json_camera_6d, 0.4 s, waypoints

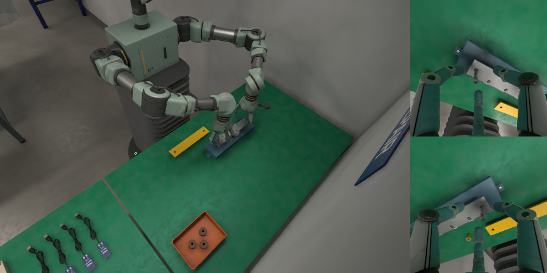R 72 5 1100, -4 58 81, -96 -25 13, 61, tips 0 -38 146, 33 20 146, -33 19 147. L 207 -97 1179, -4 58 81, 23 80 -56, 61, tips 0 39 147, 33 -19 146, -33 -19 147. Base. Camera 1787, 4 -58 -81
{"right": {"position": [0.072, 0.005, 1.100], "rotation": [-0.284, 0.771, -0.570, -0.958, -0.255, 0.133], "gripper": 0.061, "thumb": [0.000, -0.038, 0.146], "index": [0.033, 0.020, 0.146], "middle": [-0.033, 0.019, 0.147]}, "left": {"position": [0.207, -0.097, 1.179], "rotation": [0.973, -0.159, 0.168, 0.227, 0.797, -0.560], "gripper": 0.061, "thumb": [0.000, 0.039, 0.147], "index": [0.033, -0.019, 0.146], "middle": [-0.033, -0.019, 0.147]}, "base": [0.000, 0.000, 0.000]}

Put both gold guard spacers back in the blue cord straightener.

{"right": {"position": [0.075, -0.051, 1.083], "rotation": [-0.283, 0.772, -0.569, -0.958, -0.256, 0.130], "gripper": 0.051, "thumb": [0.000, -0.030, 0.146], "index": [0.027, 0.016, 0.146], "middle": [-0.026, 0.015, 0.147]}, "left": {"position": [0.211, -0.153, 1.161], "rotation": [0.973, -0.159, 0.169, 0.227, 0.798, -0.559], "gripper": 0.051, "thumb": [0.000, 0.031, 0.147], "index": [0.027, -0.016, 0.147], "middle": [-0.026, -0.015, 0.147]}, "base": [0.000, 0.000, 0.000]}
